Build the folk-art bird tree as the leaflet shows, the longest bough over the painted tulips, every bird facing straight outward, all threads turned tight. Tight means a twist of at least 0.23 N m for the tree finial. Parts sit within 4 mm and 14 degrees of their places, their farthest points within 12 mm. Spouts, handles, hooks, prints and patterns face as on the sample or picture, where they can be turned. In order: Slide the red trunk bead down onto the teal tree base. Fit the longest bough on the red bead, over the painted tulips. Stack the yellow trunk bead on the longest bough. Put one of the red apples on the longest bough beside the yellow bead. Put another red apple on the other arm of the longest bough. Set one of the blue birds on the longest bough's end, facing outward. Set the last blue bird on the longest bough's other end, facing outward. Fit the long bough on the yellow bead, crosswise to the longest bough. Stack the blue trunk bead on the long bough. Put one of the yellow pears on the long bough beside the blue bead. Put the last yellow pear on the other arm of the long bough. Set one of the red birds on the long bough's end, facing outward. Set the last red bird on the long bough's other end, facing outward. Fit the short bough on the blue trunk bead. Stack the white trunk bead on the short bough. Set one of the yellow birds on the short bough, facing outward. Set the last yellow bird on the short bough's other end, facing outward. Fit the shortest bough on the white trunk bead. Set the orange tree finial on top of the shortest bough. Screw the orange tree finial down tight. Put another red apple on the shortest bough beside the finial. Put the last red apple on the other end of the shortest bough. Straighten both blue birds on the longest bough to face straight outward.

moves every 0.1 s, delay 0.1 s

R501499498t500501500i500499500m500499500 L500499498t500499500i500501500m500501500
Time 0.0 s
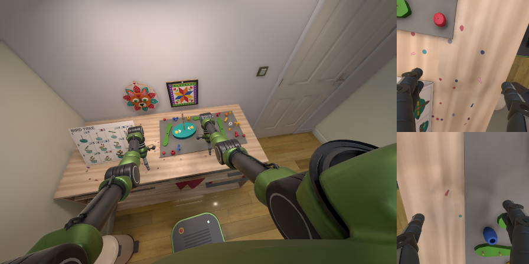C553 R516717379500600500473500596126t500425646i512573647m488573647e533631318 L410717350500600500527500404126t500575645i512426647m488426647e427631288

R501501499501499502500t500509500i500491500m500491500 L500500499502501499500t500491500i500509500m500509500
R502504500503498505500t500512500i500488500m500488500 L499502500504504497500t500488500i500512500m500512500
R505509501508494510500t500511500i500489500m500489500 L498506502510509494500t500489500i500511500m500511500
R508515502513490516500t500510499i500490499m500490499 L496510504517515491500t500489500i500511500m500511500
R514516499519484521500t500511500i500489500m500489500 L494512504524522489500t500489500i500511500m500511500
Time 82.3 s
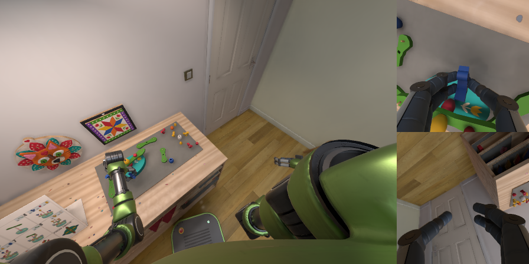C553 R625688337468576556406480473035t500473646i512525647m488526647e554658257 L392713322511595529456531416013t500516646i512486647m488487647e434655244

L504488536519451495500
L503488537517451491500
L503488539516452487500
L503488540514452483500
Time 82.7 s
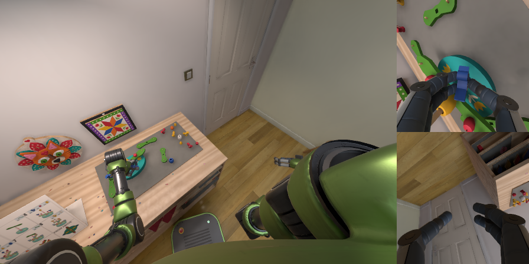C553 R625688337468576556406480473035t500473646i512525647m488526647e554658257 L393709335495587549507550413013t500516646i512486647m488487647e434655246

L503486544510453480500
L504485548505454477500
L503484554496459476500
L503485556487466476500
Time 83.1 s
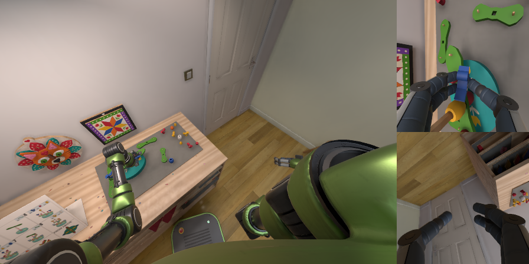C553 R625688337468576556406480473035t500473646i512525647m488526647e554658257 L394705351488585551559548435013t500516646i512486647m488487647e429651257

L502489548484478480500
L502494536485488486500
L501499520490495493500
L501501509
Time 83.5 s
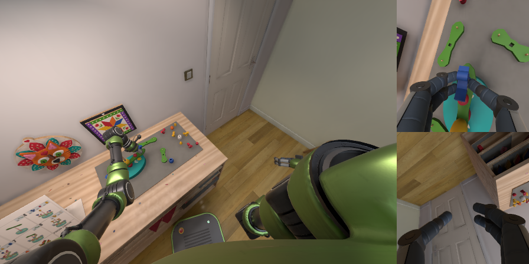C553 R625688336468576556406480473035t500473646i512525647m488526647e554658256 L395703364496594534578524443013t500516646i512486647m488487647e420638276

L501501501498500499500
hold
L500500499
hold
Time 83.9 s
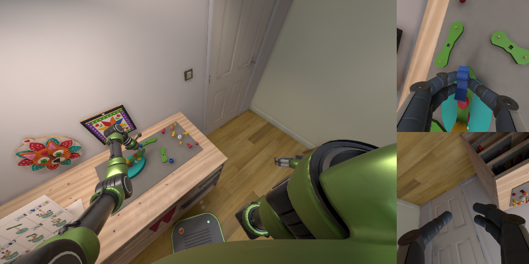C553 R625688337468576556406480473035t500473646i512525647m488526647e554658257 L395703365497594533579523442013t500516646i512486647m488487647e419637279

hold
hold
L499501500502501497500
L499504500503501495500
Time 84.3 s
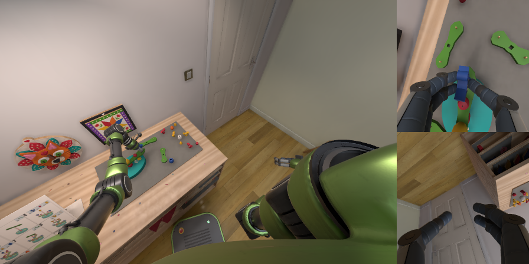C553 R625688337468576556406480473035t500473646i512525647m488526647e554658257 L395704365498594534578522442013t500516646i512486647m488487647e419637279

L498506500503501495500
L499508499i500505498m500504499
L499508499
L500509498
